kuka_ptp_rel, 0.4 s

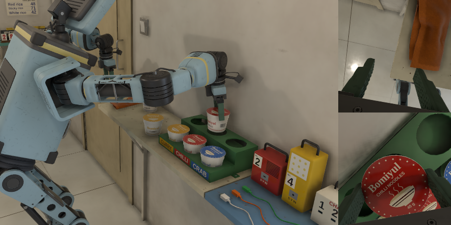R joints 132 59 -99 81 -90 90 -129, 576 -453 173, 14 -8 -99, -49 -87 0, 88. L joints 132 62 -100 126 -88 86 -115, 426 270 123, 11 1 -99, 1 -100 0, 60. Torso joints 409. Base. Camera -281 -1426 692, 50 78 -38, 85 -53 3

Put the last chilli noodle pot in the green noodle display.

R: PTP_REL {A1 -2.81, A2 -0.28, A3 -0.60, A4 0.30, A5 -1.54, A6 -2.86, A7 0.75}
R: GRIP(85.4)
